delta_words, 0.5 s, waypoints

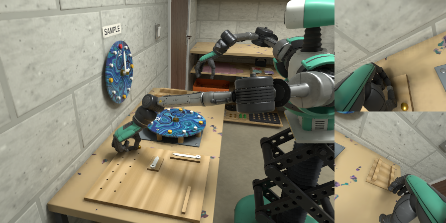R 198 373 1254, 1 100 0, -87 1 50, 60, tips 15 9 124, 21 84 126, 4 85 125, -12 85 121, -28 87 109. L -149 518 764, 1 100 -1, 99 0 11, 2, tips 18 -34 106, 18 -59 107, 7 -43 71, -10 -40 64, -21 -39 57. Base. Camera 528, 0 42 91, 100 0 0

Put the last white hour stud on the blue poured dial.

R right 0 close 1t500500500i500500500m500500500r500500500l501500500 L right 23 up 53 away 24 close 2t499499499i500502499m500500494r500500494l501498496 B500500500
